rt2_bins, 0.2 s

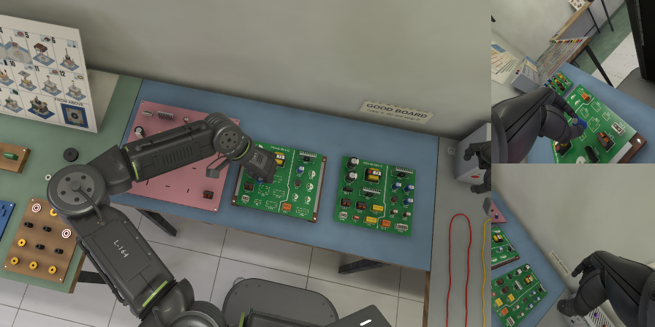R 440 -199 356, 0 0 -100, 97 26 0, 29, tips 13 10 104, 12 68 105, 6 37 63, -8 34 56, -18 32 50. L 423 170 99, -1 1 -100, 13 99 1, 3, tips 13 -28 104, 13 -52 105, 6 -37 54, -8 -34 49, -18 -34 44. Base. Camera 152 145 1009, 31 7 -95, 22 -98 0

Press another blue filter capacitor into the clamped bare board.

0 128 128 128 128 128 128 162 128 128 128 128 128 128 128 128 128 128 128 128 128 128 128 139 87 127 129 128 74 255 128 128 128 128 128 128 128 127 128 127 127 127 128 128 128 128 128 128
